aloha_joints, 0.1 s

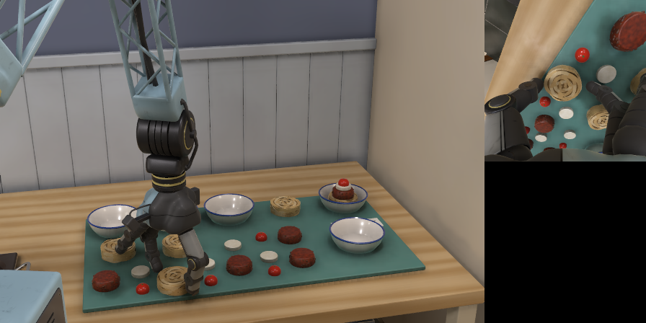R joints 19 44 4 118 -7 19 -59, 600 -154 24, 0 0 -100, 65 76 0, 78, tips 0 -52 176, 30 125 156, 0 49 178, -30 125 156. Torso joints 589. Base. Camera -419 -373 665, 92 8 -38, 8 -100 -1
[0.333, 0.763, 0.064, 2.061, -0.126, 0.323, -1.034, 0.51, 0.000, -0.052, 0.176, 0.030, 0.125, 0.156, 0.000, 0.049, 0.178, -0.030, 0.125, 0.156, 0.589, 0.000, 0.000, 0.000]

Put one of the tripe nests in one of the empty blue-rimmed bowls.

[0.333, 0.762, 0.064, 2.062, -0.126, 0.321, -1.035, 0.51, 0.000, -0.051, 0.176, 0.030, 0.125, 0.156, 0.000, 0.048, 0.178, -0.030, 0.125, 0.156, 0.589, 0.000, 0.000, 0.000]
